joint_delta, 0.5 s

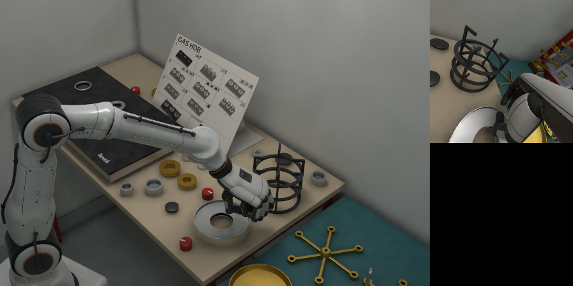R joints 34 8 114 -45 37 48, 512 -358 51, -1 3 -100, 42 -91 -3, 8, tips 25 45 155, 25 87 157, 9 62 105, -14 57 94, -30 55 84. Torso joints 367. Base. Camera -521 -849 1187, 69 40 -61, 50 -86 0

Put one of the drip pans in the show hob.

R502519511474468553499t500500500i500500500m500500500r499500500l500500500
